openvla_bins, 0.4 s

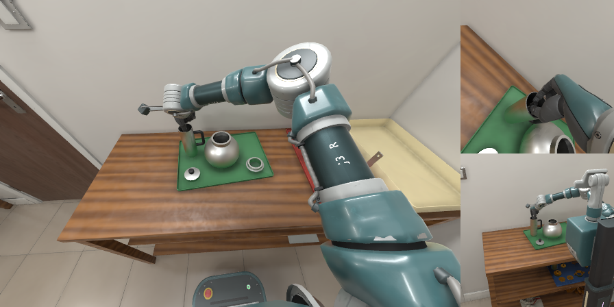R -191 -107 652, 0 62 78, -22 -76 60, 0, tips 15 35 124, 16 57 125, 6 45 62, -10 43 56, -22 42 51. Camera 1363, 0 -66 -75

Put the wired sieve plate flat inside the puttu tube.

128 127 127 128 128 128 0 127 120 131 126 137 131 128 128 128 128 128 128 128 128 128
